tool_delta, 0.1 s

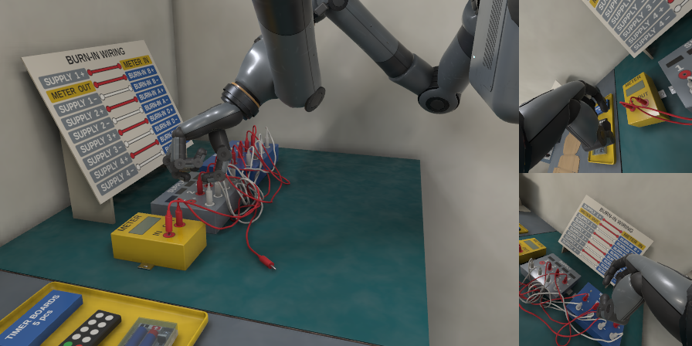R 18 163 1073, -13 98 -15, -99 -11 11, 7, tips 18 30 108, 25 63 109, 6 44 75, -13 40 67. L -104 274 688, -8 95 -31, 99 11 7, 7, tips 18 -30 108, 25 -63 109, 6 -44 75, -13 -40 67. Base. Camera 424, 0 35 94, 100 0 0

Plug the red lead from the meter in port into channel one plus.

R500500500t500500500i500499500m500500499r500500501 L497527499498484489501t500500500i500500500m500500500r500500500 B500500500
